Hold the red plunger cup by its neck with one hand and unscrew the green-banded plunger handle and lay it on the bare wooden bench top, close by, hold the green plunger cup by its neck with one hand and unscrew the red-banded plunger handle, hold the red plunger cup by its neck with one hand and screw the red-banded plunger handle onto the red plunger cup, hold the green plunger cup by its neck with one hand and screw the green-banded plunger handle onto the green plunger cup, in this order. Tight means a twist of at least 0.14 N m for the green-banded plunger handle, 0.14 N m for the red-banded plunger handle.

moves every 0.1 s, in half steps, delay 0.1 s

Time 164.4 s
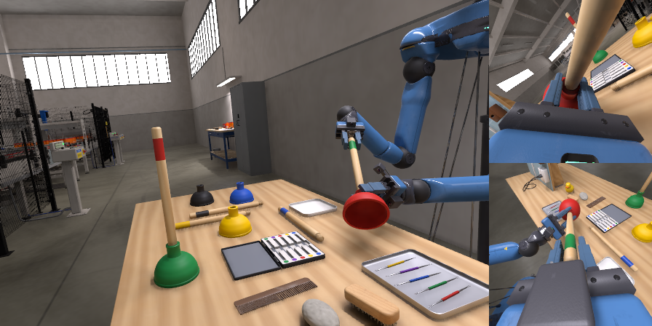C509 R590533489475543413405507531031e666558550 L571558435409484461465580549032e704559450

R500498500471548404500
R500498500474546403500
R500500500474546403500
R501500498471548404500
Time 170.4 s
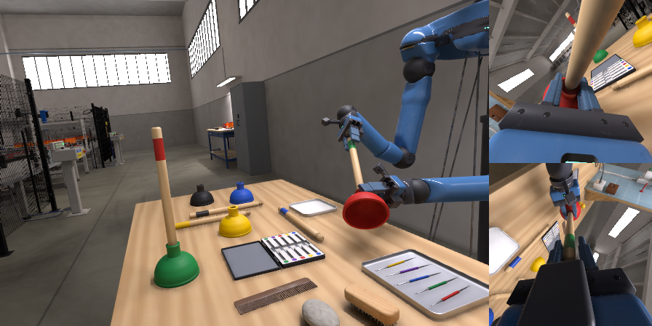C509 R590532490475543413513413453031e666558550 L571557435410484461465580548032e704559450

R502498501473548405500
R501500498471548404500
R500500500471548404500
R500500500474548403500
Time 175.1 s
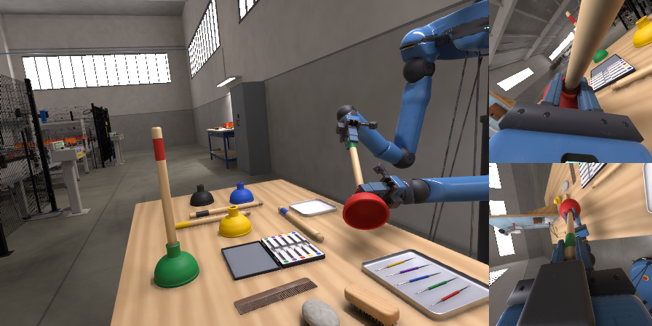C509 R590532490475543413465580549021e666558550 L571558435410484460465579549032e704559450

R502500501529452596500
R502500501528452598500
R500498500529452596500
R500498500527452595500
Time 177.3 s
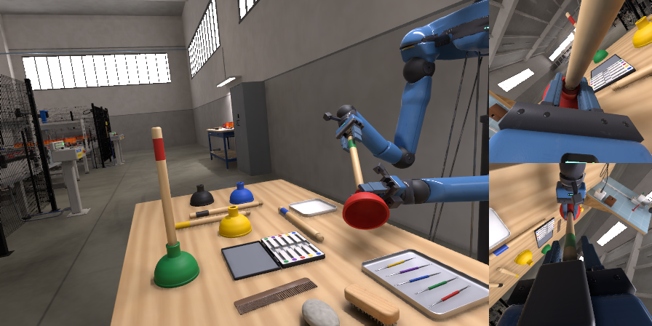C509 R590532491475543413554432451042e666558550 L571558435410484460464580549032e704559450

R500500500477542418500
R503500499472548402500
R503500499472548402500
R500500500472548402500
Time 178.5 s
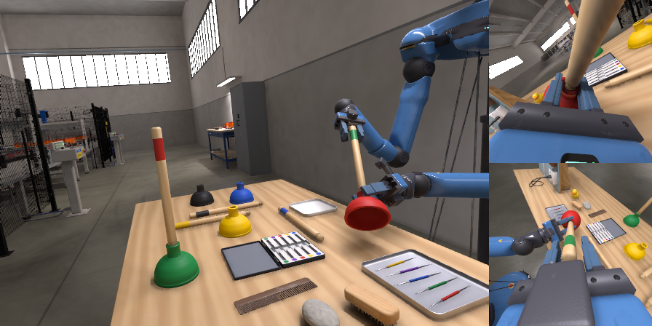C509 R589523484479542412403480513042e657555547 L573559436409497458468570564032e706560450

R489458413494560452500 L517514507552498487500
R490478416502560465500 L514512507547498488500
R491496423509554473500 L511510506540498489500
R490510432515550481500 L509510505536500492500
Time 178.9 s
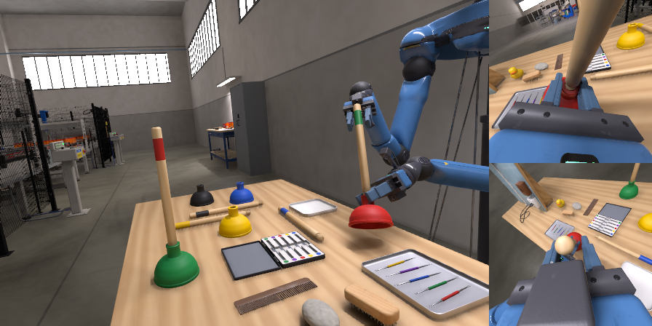C509 R587514466460548422417516553042e651551534 L576563437411523460473544586032e707560450

R491520439517548484500 L508510506533500492500
R493528444521544486500 L510510507531498493500
R495532450524542488500 L509508505528498494500
R498540456524542488500 L509510505526500493500
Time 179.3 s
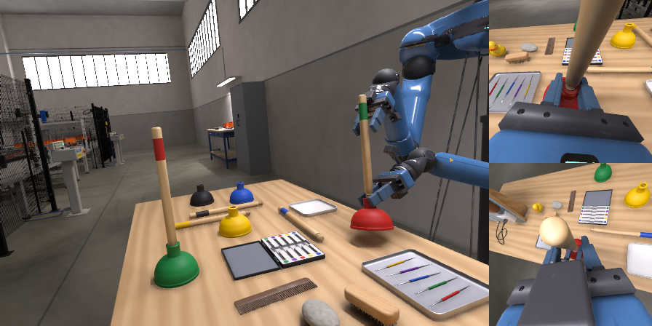C509 R585518451443563447443517581042e651546517 L578565438413538468474522594032e707560450

R498548461523542490500 L507512504524500492500
R499556468520542492500 L507516504521498495500
R501560476517542493500 L505520503518498496500
R502548488511538497500 L504522502511500497500
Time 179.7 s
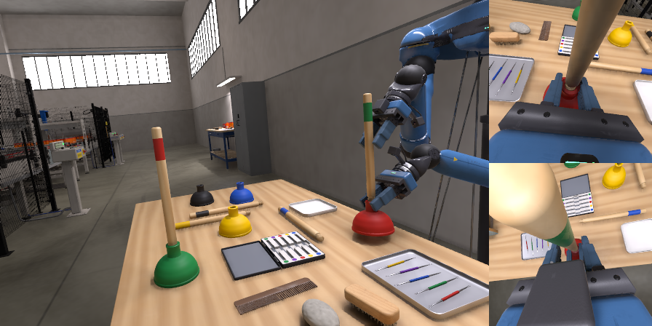C509 R584531442436575482477504597042e654538502 L580569439416548476474504597032e707560449

R500530496505534498460 L502522501504500500500
R500514500503520499460 L502514501502500501500
R502504501500508500460
hold
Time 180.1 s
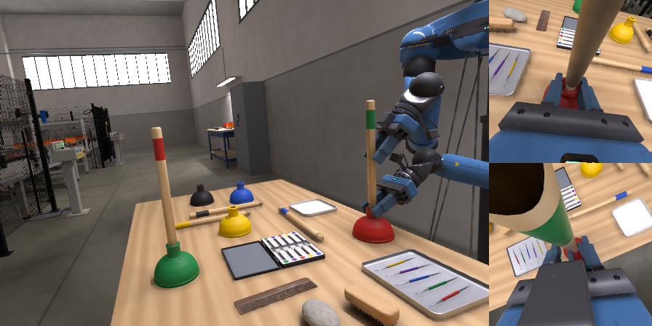C509 R584536440435576499497500600041e654536499 L580573439416550478474500597032e708560449

R500498500500500500473
hold
hold
hold
hold
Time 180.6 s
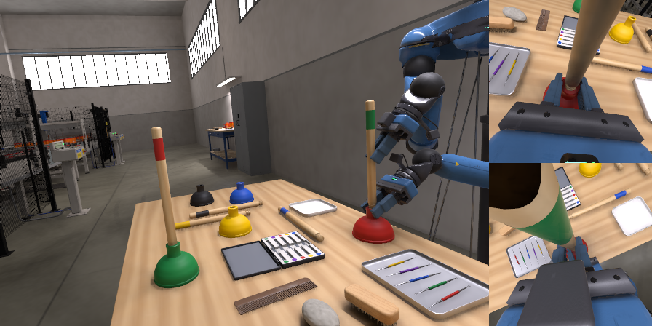C509 R584536440436576499498500600021e654536499 L580573439416550478474500597032e708560449

hold
R501500503500482500500
R501500503500464500500
R501500503500452500500
R499498502500444500500 L501498503
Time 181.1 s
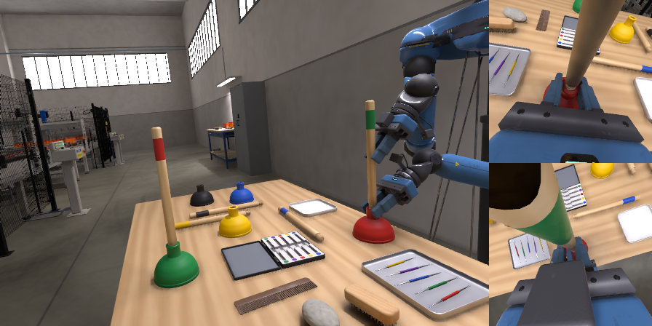C509 R584536440437576487480500598021e655539502 L580573439416550478474500597032e708560449

R499498502500440500500
R500498500502440501500
R500498500502440501500
R500498500500440500500
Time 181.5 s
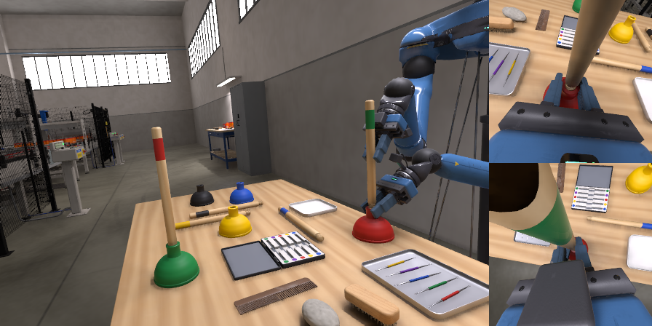C509 R584536441452577458434500575021e651543512 L580573440416550478474500597032e708560449

R499498502499440502500
R499496502499440502500
R500496500502440501500
R498496499502440501500
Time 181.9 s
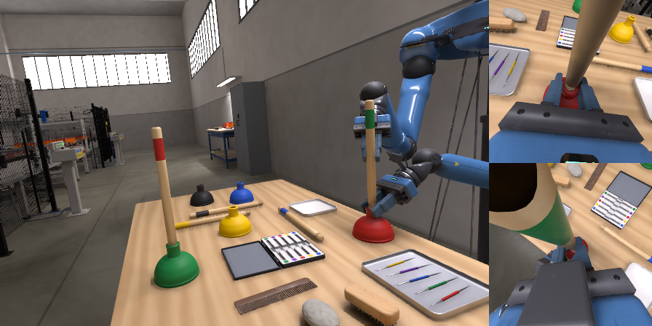C509 R584536441473576442410501543021e646543516 L580573440416550478474501597032e708560449

R500496500500440500500
R499494502499442502500
R499496502499448502500
R500496500500460500500
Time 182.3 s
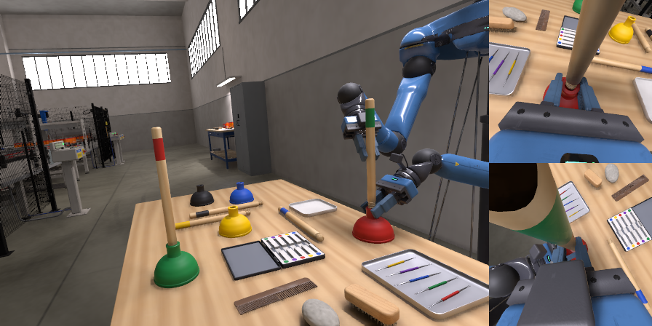C509 R584535441500576436400500499021e637538517 L580573440416550478474500597032e708560449

R502496501500478500500
hold
hold
hold
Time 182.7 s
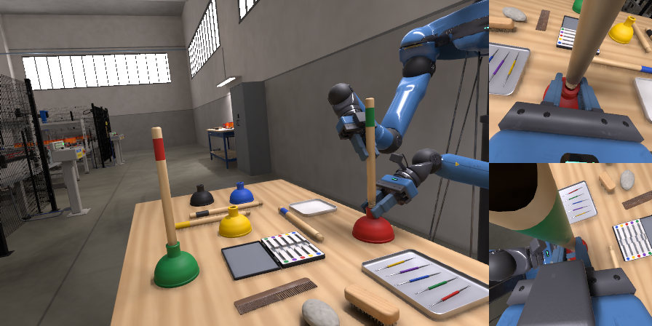C509 R584535441510576436401500485021e633534516 L580573440416550478474500597032e708560449

hold
L500500500500500500524
hold
hold
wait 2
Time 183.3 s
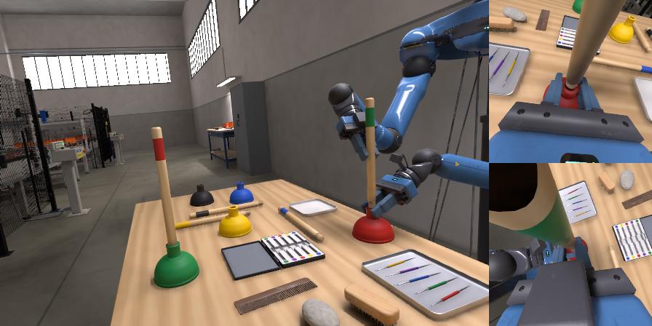C509 R584535441509576436401500485021e633534516 L580573440416550478474500597037e708560449

hold
R500490500 L510494503500500500510
R500470500 L526484507
R497458501500510491500 L542474511508496502500
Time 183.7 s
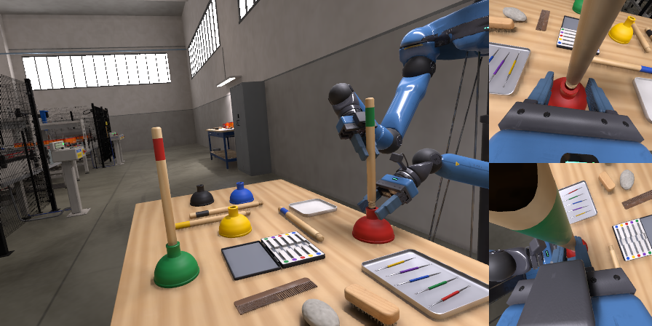C509 R584534441509576436401500485021e633534516 L581572440416550478474500597066e709560449

R490460502502528479500 L554464517524488506500
R483486502502550462500 L544470516545478510500
R478522504503570447500 L516484508569466515500
R473550504501580437500 L495494504586458518500
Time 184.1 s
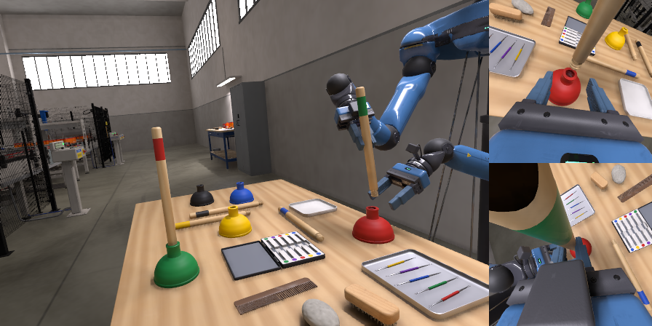C509 R581527441508576435402516507021e630531515 L591566443416550479466481592066e716560449

R469556504499584436500 L489496503590456518500
R470556505499584436500 L489496503589454515500
R472554506498582434500 L492494503590454513500
R475554505495580432500 L492492503590456513500
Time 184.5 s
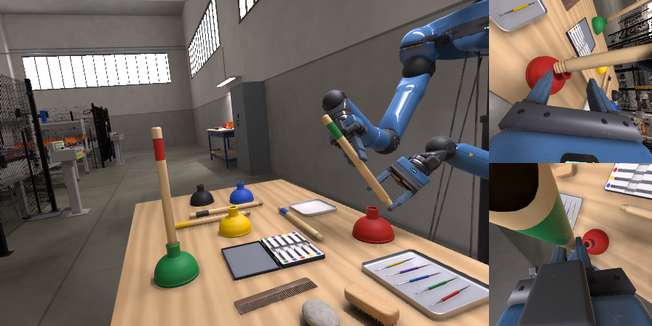C509 R575539442502573432441556559021e632536519 L589565444415551485448427545066e715560449

R473552504494580434500 L489490503589456510500
R472554506494580434500 L487492502590456509500
R470554505490580432500 L487492502591454507500
R472554506489578431500 L487490502590454504500
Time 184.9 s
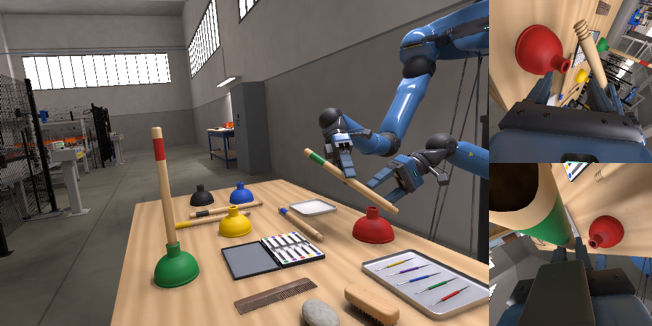C509 R569551443497571429517570569021e635539523 L587563444415552492452417470066e712560449

R473552504490576429500 L487488502589456503500
R475552505488576428500 L487488502589456501500
R474552507485576429500 L486488502590454500500
R475558505486572432500 L486488502591454498500
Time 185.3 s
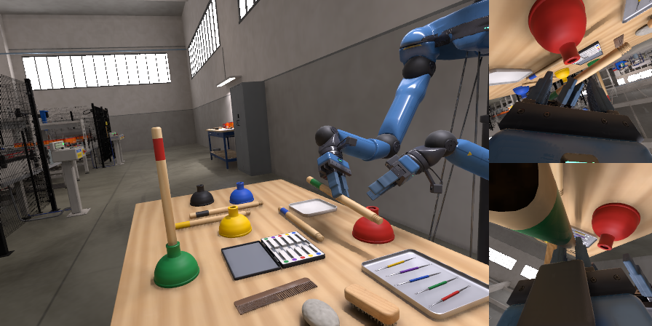C509 R562565444491567426588540526021e636541526 L584561445415553500479467408066e707560449

R476568503487566434500 L485486503590454497500
R482574504489548452500 L483484502590454495500
R492574503493524478500 L484484501591454493500
R499558502 L484482501590456493500
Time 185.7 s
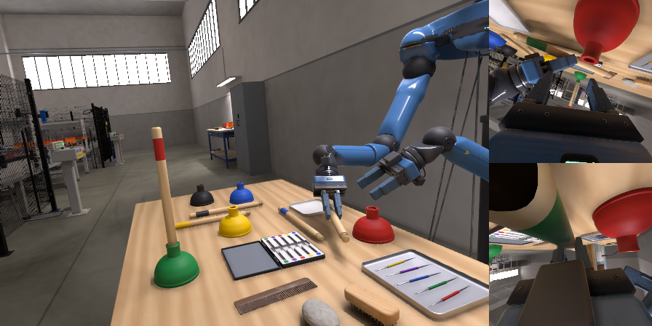C509 R558578445487565425599502485021e636541526 L581558445416553506509526404066e703559448

R502534501500500500500 L484482501589456490500
R500514500 L482480500589454490500
L482480500590454488500
L482480500590454488500
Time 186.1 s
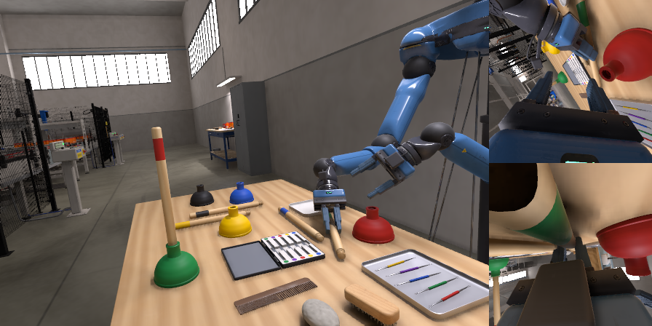C509 R557587445487564425598500482021e636541526 L577554445416552513540577450066e698558447

L482480500588454487500
L485480499577460486500
L489486499559470490500
R502500501500500500521 L493490501537482494500
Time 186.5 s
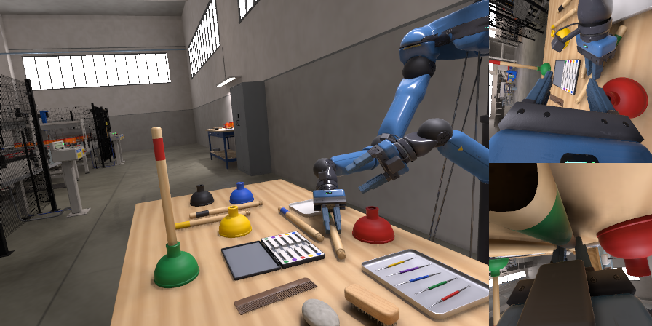C509 R557587445487564425598500483021e635541526 L573550445416550519554582521066e693557445

L497496501515494497500
R500498500
hold
hold
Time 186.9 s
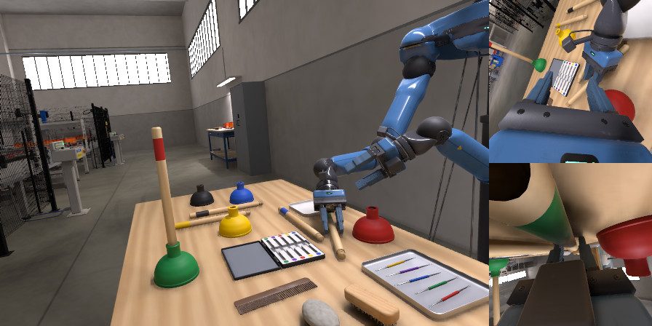C509 R557587445487564425598500482039e636541526 L572549445416550520554575538066e691557445

hold
hold
hold
hold
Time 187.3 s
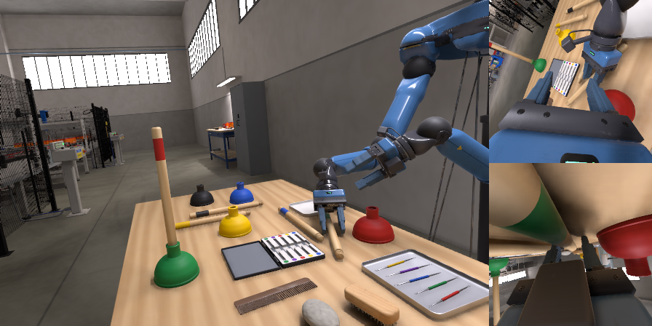C509 R557587445487564425598500483042e635541526 L572549445416550520554575538066e691557445

R503478504
R503452511
R502428522500502500500
R504412536500504500500
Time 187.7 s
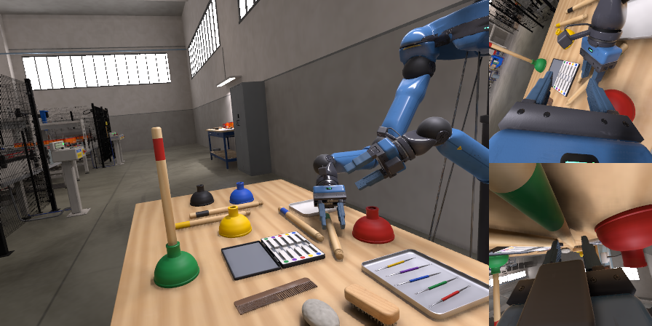C509 R558582446486564425598500482042e636542527 L572549445416550520554575538066e691557445

R507410560499508502500
R510416580496512503500 L497500501503498499500
R511420591496516500500 L485504508517490498500
R509420595494518499500 L468512515535482493500
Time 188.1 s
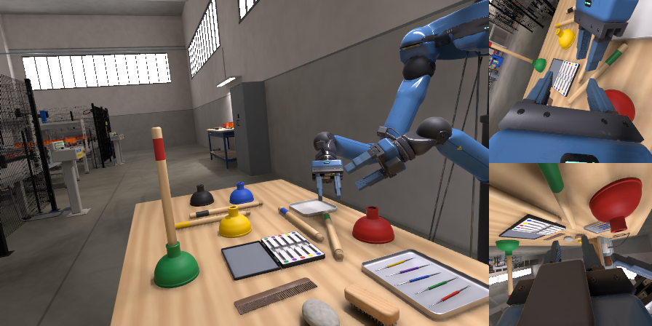C509 R559563458481563425597501476042e641547533 L571549445416550520554575539066e691557445

R507422594495518497500 L446518521556472488500
R510422593495518497500 L432524526569464484500
R510422593495518497500 L429526528575462482500
R509420595493518496500 L432526528574462484500
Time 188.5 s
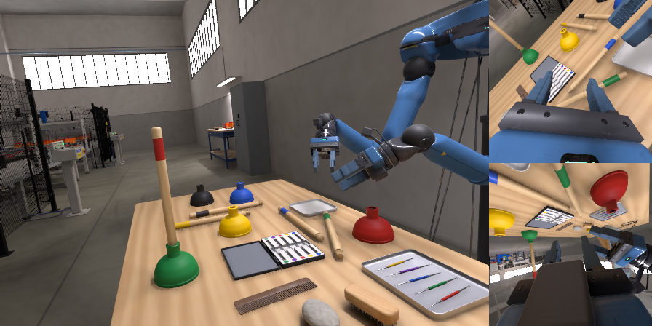C509 R561546479471560426593499463042e645550541 L561553449415548523547548574066e684554445

R509418595492518498500 L446520521563470488500
R509420595492518498500 L462512516546478490500
R509420595492518498500 L480506508523488494500
R508420592492518498500 L495502502508496497500
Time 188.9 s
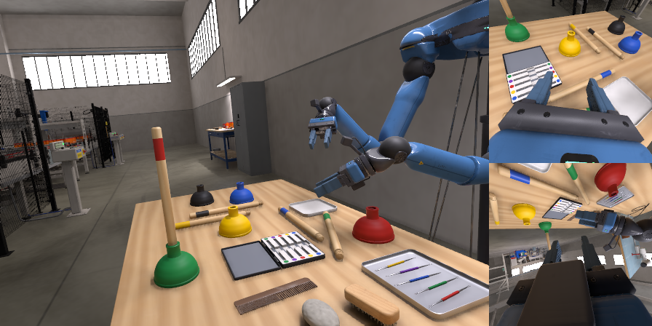C509 R564529500461557427586495450042e644550548 L548558454415546525530503595066e675551446

R509432579494514499500
R507446560496510500500
R504470536
R501490512
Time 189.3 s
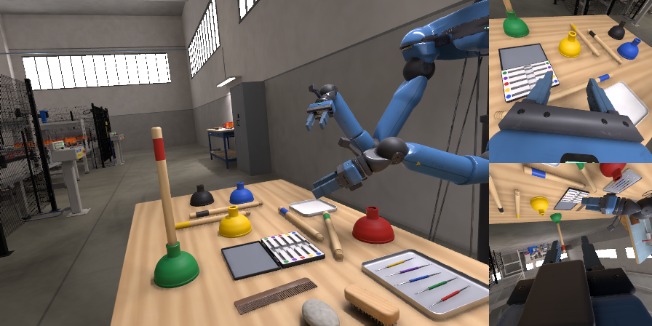C509 R566514517454554430580492441042e639548556 L548558455415546526529499596066e675551446

hold
hold
L500498500
hold
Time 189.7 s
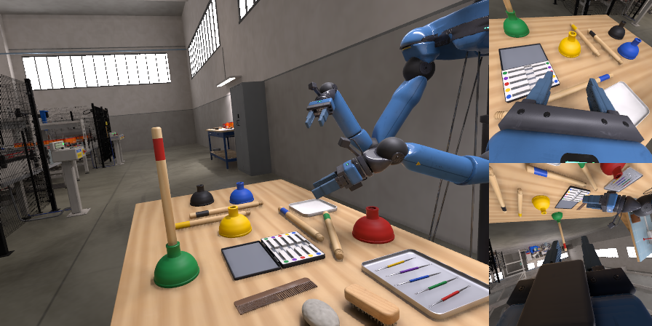C509 R566513519453554430580492441042e638547556 L547558455415546526529500596066e675551446

B501500500
B503500501
B507500502
B510500502
B513500502
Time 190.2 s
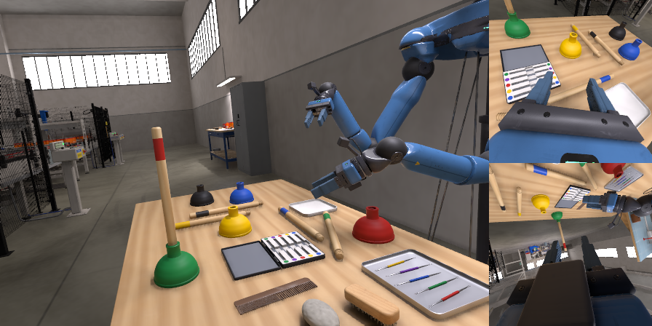C509 R563512517454553429580492441042e635547555 L545558453415546525528500596066e672551445

B517500503
B520500504
B522500505
B525500506
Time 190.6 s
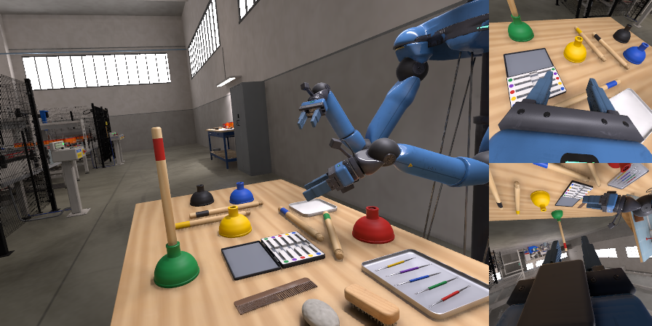C509 R556513514454554429581492442042e629547553 L539558450415546524527500596066e667551443

B528500506
B530500506
B531500507
B533499507
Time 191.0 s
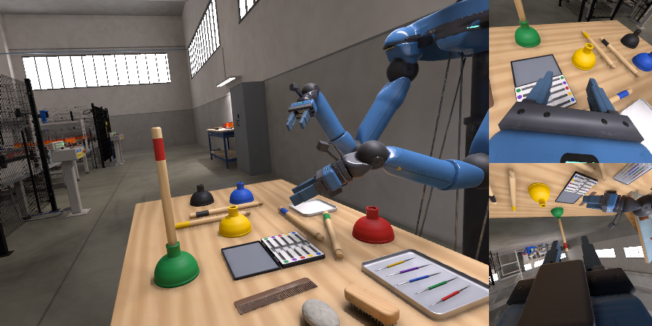C509 R544513507456554428582492443042e617547548 L528558443414546523526500597066e657551438

B535499507
B536500508
B536500508
B537500508
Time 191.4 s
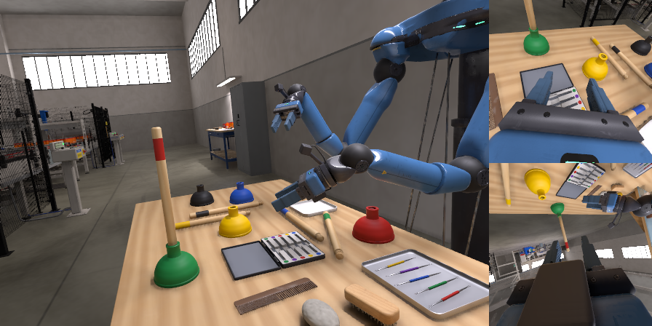C509 R529513499457554427583492445042e601547541 L515558434414546521523500597066e644551433

B537500508
B536500508
B535499507
B535499507
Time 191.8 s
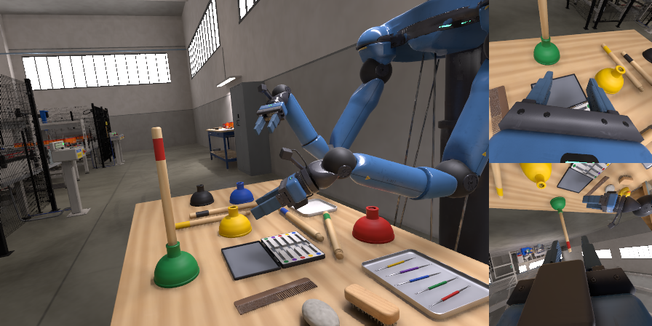C509 R512513489459554426585492448042e581547532 L499558423413546519521500598066e627551425

B534500507
B532500507
B530500507
B528500506
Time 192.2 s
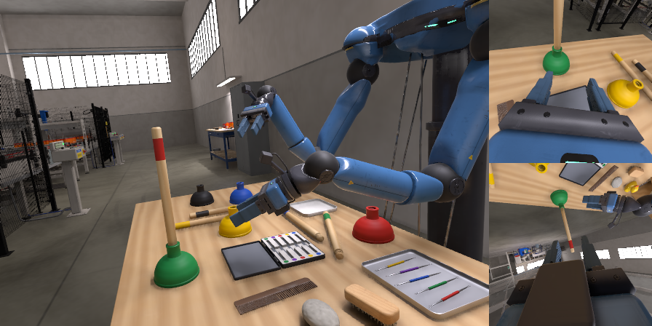C509 R500513481461554425586492449042e570547527 L488558416413546517519500598066e617551421

B526500505
B523500505
B521500505
B518499504
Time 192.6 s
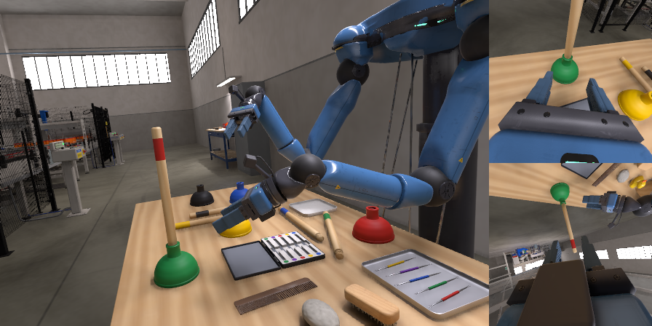C509 R490513475462554425587492451042e559547521 L479558409413546515517500599066e608551416

B514499503
B510500502
B507500501
B504500501
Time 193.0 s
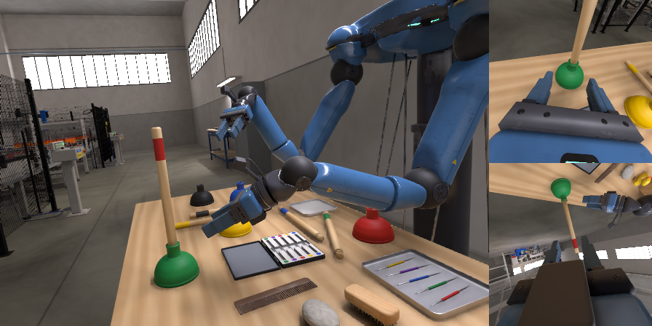C509 R484513471463554424587492451042e551547518 L474558405413546515516500599066e602551413

hold
hold
hold
R497498500 L475512504
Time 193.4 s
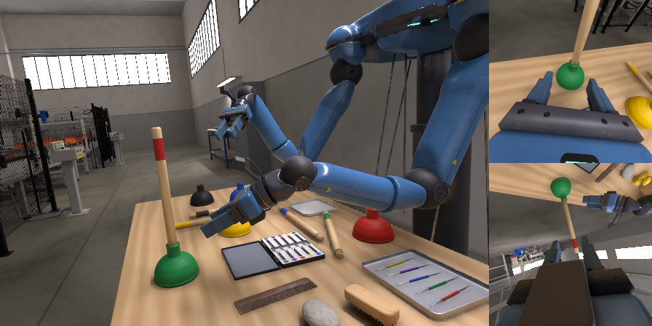C509 R484513471463554424587492452042e551547517 L474558405413546515516500599066e602551412

R494498501 L450524509
R493498503500502500500 L440528512
L446526511
L468516504
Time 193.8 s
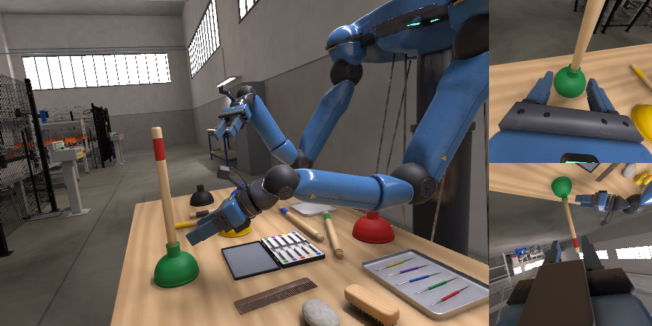C509 R483512471462554425587492451042e551547518 L464563407413546515516500599066e595547412

L489504502
hold
hold
hold
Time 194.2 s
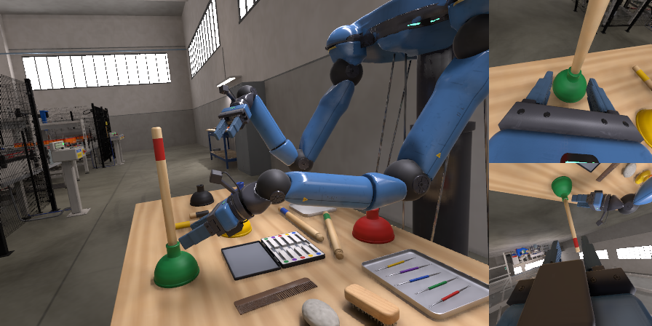C509 R483512471462554425587492451042e551547518 L461564407412546515516500599066e591545412

hold
hold
L486508510499502502500
L469518520499502502482
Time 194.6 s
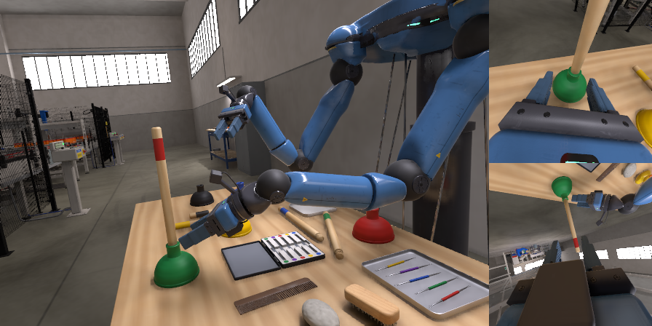C509 R483512471462554425587492451042e551547518 L461565407412546515516500599066e591545412

L455526522498502499500
L446530518498502499500
L450526512
L465518508502498501500
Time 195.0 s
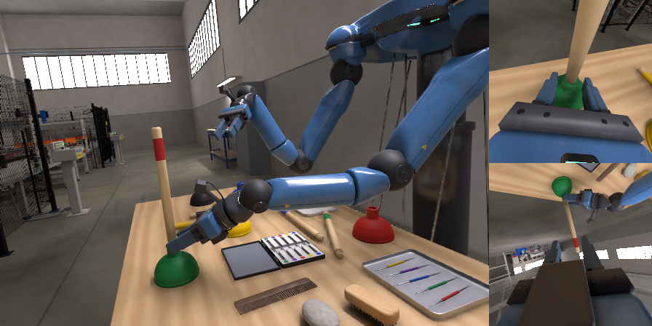C509 R483512471462554425587492451042e551547518 L449571412413546516518501598048e579535413

L483508503
L497502500
hold
L501500498501500498460
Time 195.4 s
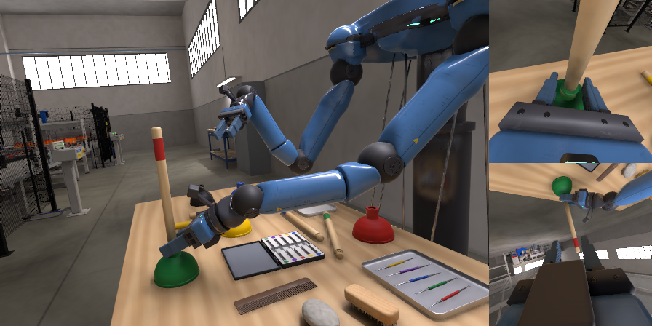C509 R483512471462554425587492451042e551547518 L447573413412546515517500599048e577533413

L500500500500500500460
L500500500498500499460
hold
L500498500500500500468
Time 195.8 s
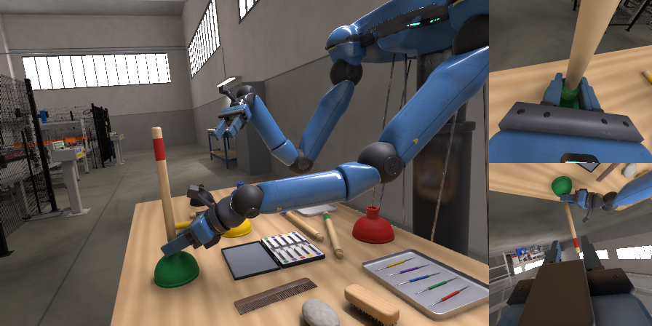C509 R483512471462554425587492451042e551547518 L447573412413546515517500599032e577533413

hold
hold
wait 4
L500478500492504501500
R500500500500500497500 L501458498476510503500
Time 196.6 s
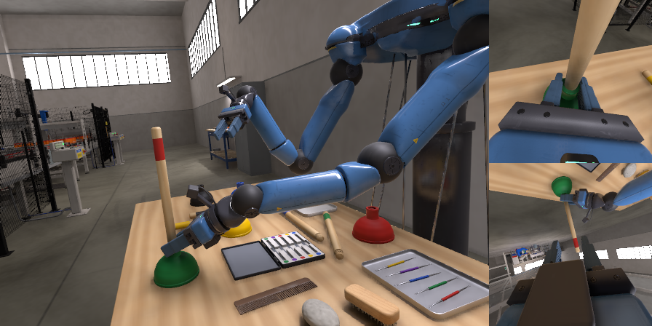C509 R483512471462554425587492451042e551547518 L447572412413546515518501598032e577533413

R499506504494506488500 L503454495447522507500
R495512507488512479500 L506462492422532511500
R491520496486514478500 L506470492411536519500
R487526484488514479500 L506476492412536524500
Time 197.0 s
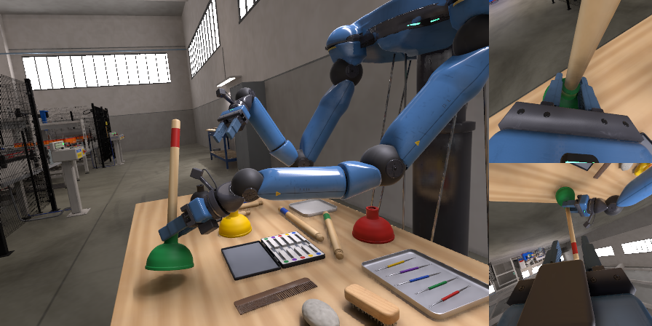C509 R482514472463553423582480447042e551547518 L448563411412546510533546582032e578535414

R488520482492508487500 L503480492427530525500
R495510487 L502482494447522519500
R497504493500502500500 L502490497470514511500
hold
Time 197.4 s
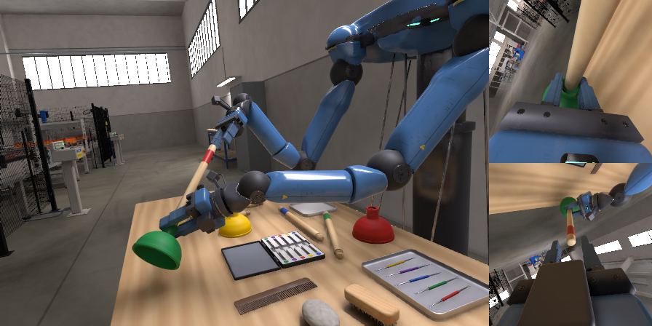C509 R480518468463552423577471444042e553548517 L448560410407536508536584541032e582538414

R502500501500500500500 L502498501
hold
hold
R501498498
R500500497500500500494
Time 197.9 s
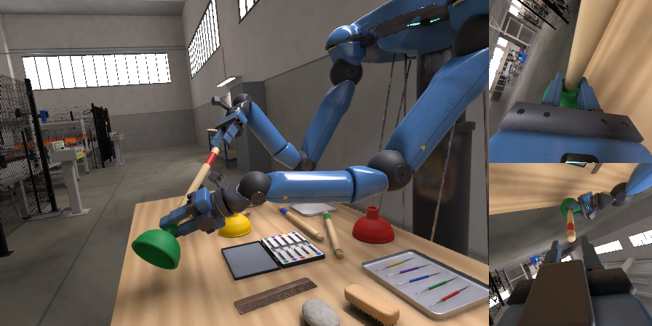C509 R480518468463552423577471444042e553548517 L448560410407536508536584540032e583538414

R495508487500502497500
R489516473498502496500
R481528457498502496500
R476536447498504496500
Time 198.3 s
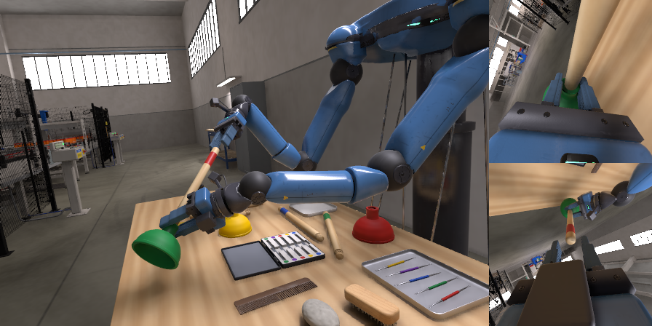C509 R478520465464552423576469443042e554548516 L448560410407536508536584540032e583538414

R477532452498504496500
R484522464
R493510483
R500504497500502500500
